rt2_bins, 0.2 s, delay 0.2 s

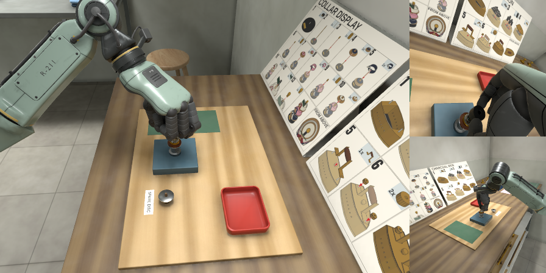R 768 120 87, 3 -4 -100, 66 -75 6, 10, tips 22 34 129, 24 75 131, 8 52 90, -13 48 80. Camera 686 -341 480, 24 72 -65, 96 -29 3

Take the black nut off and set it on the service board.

0 128 128 128 128 128 153 255 128 131 128 128 126 128 128 129 126 128 128 126
